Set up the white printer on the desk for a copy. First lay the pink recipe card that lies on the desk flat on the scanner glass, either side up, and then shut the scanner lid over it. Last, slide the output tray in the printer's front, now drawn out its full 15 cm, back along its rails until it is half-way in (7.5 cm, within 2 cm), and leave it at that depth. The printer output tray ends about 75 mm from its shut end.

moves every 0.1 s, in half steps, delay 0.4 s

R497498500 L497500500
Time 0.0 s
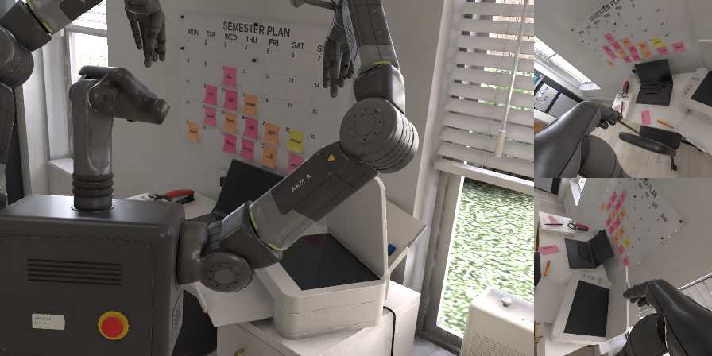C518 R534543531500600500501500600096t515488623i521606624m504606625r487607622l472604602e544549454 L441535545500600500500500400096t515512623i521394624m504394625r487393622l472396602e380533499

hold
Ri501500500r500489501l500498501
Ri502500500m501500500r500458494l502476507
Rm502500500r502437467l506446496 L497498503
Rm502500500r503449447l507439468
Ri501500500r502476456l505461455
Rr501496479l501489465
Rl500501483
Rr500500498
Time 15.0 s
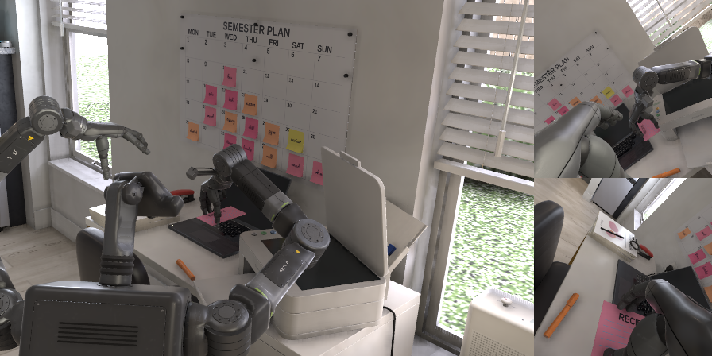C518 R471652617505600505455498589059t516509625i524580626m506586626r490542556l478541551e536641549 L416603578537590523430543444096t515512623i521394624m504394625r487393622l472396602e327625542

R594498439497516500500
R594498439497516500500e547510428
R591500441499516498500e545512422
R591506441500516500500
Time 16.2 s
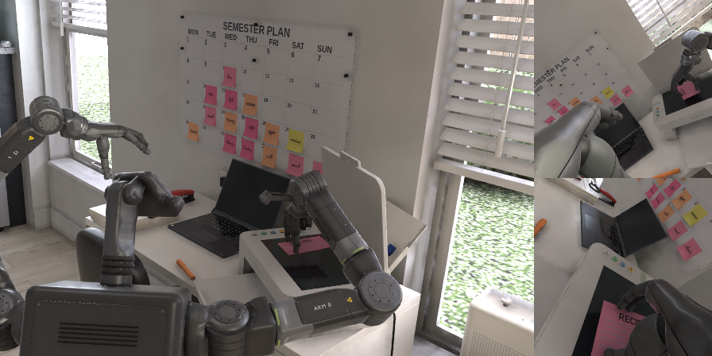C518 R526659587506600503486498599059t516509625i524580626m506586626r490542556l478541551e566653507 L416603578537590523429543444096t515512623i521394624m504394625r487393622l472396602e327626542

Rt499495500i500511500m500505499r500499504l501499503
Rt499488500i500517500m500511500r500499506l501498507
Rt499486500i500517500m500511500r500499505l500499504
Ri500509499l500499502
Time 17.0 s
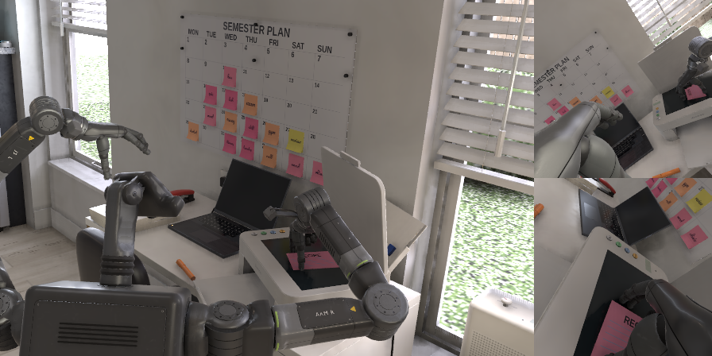C518 R528666586506600502488499599084t515497625i524597626m506596626r490541562l478540557e567655503 L416603578537590523429543444096t515512623i521394624m504394625r487393622l472396602e327626542

Ri500500501
Rr500499501
Rr500499501
hold
R499498498
R497498500
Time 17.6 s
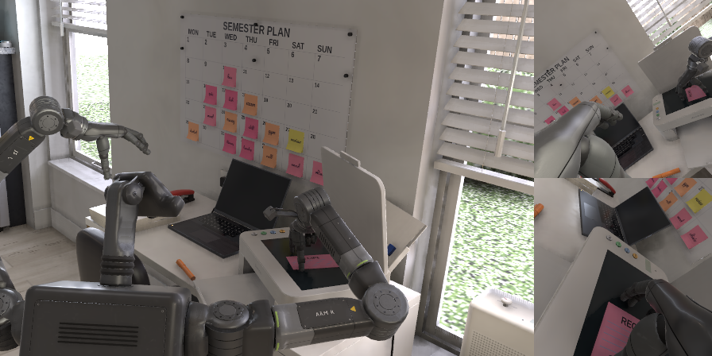C518 R528666586506600502488499599087t515496625i524598626m506598626r490541566l478539560e567655503 L416603578537590523429543444096t515512623i521394624m504394625r487393622l472396602e327626542

R496498501
hold
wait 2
R497480497
R495458497
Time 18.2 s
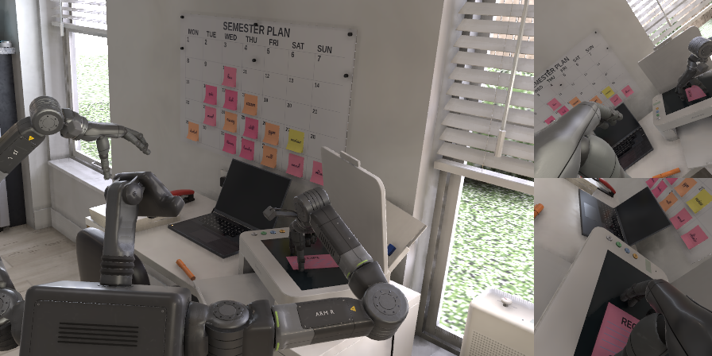C518 R528666586506600502488499599086t515496625i524597626m506598626r490540566l478539560e567655504 L416603578537590523429543444096t515512623i521394624m504394625r487393622l472396602e327626542

R492432496500502500500
R493416498501506502500t500502500i500499500m500498500e489470540
R496402498504512499500t500504500i500497500m500495500e484462544
R500392500507520499500e481458549
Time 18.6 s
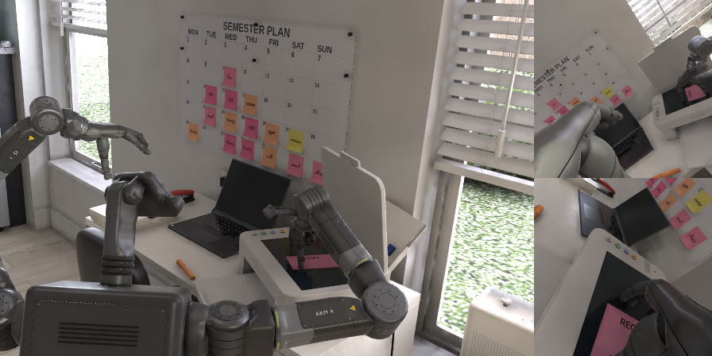C518 R528662586506600502488498599086t515496625i524597626m506598626r490540566l478539560e567654506 L416603578537590523429543444096t515512623i521394624m504394625r487393622l472396602e327626542

R501388502510526500500t500503500i500497500m500496500e474452550
R501390502510528500500t500499500i500502500m501500500e471444544
R503388503509528498500t500504500i500499500m500498500r500500499l501500499
R503388503509528498500t500501500m500499500r499500500l501500500
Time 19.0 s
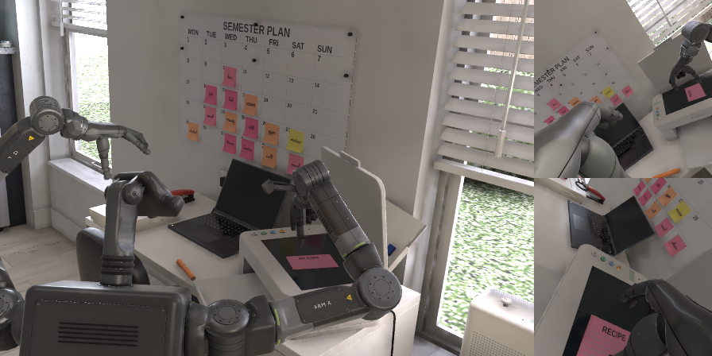C518 R527643586506600505497496600080t515500625i524595626m506594625r490540566l478539560e563647514 L416603578537590523429543444096t515512623i521394624m504394625r487393622l472396602e327625542

R501390502510528500500i500501500r499500500
R501388502510528500500t500506500i500498500m500496499r500500499l500500499e454422522
R503390503510528500500t500499500i500501500m500500499r501500500l500499500e453414505
R510388502512530498500t500503500i500498500m500498500l500500499e449414495
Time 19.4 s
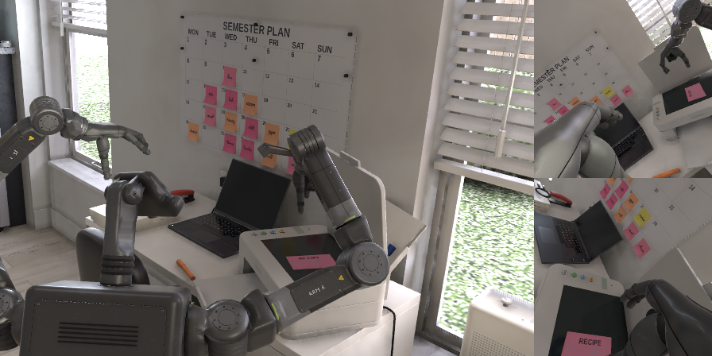C518 R528620587507599510517489598076t515502625i524594626m506592625r490540566l479539559e556634523 L416603578537590523429543444096t515512623i521394624m504394625r487393622l472396602e327626542

R526400500512528498500t500497500i500498500m500502501r500500501l500500501e452428495
R544418497509526498500
R566448495507520499500m500502500
R579476492506514498500
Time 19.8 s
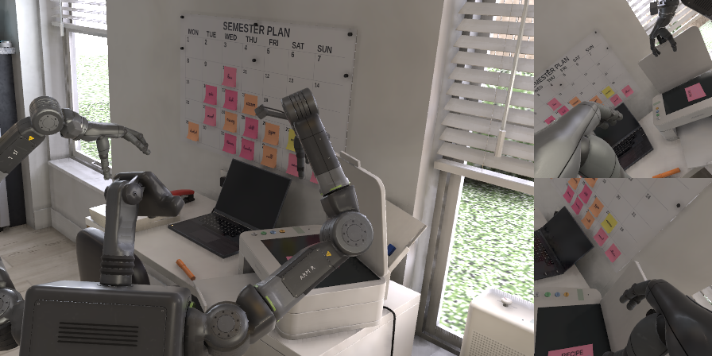C518 R530597589509598515537483591074t515504625i524594626m506590625r491540566l479539559e546617524 L416603578537590523429543444096t515512623i521394624m504394625r487393622l472396602e327625542

R589496489504510499500
R585504490504506499500
R571506492503504500500
R549504494502504499500
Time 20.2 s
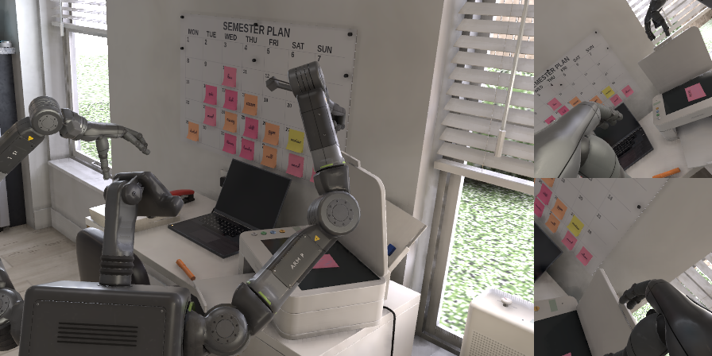C518 R542585589511598518550479584075t515502625i524592626m506592625r490540566l478539560e541610522 L416603578537590523429543444096t515512623i521394624m504394625r487393622l472396602e327626542

R522500495
R505498496
hold
hold
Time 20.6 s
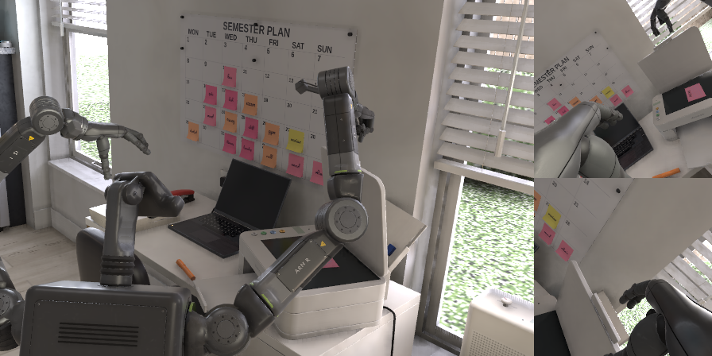C518 R558586588512597519554478581075t515502625i524592626m506592625r490540566l478539560e544612520 L416603578537590523429543444096t515512623i521394624m504394625r487393622l472396602e327626542

hold
hold
hold
R497496497
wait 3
R499510498500498500500
